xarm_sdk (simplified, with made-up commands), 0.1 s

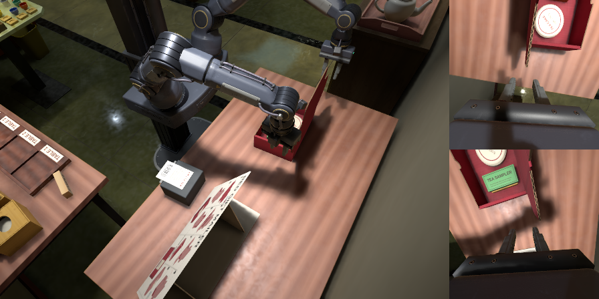R 586 -219 177, 1 6 -100, 98 -19 0, 36. L 613 204 164, 0 -14 -99, -100 -4 1, 36. Base. Camera 739 -731 955, -33 45 -83, 86 50 -7
right.set_servo_cartesian([586.1, -219.0, 177.3, -179.9, -3.4, 78.8])
right.set_gripper_position(274)
left.set_servo_cartesian([612.6, 203.5, 163.8, 179.7, -8.0, -87.8])
left.set_gripper_position(278)
base.move(0.0, 0.0, 0.0)

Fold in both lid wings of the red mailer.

right.set_servo_cartesian([617.8, -225.9, 177.6, -179.8, -3.2, 89.9])
left.set_servo_cartesian([613.8, 203.2, 164.2, 179.7, -7.8, -88.9])
base.move(0.1, 0.0, 0.0)
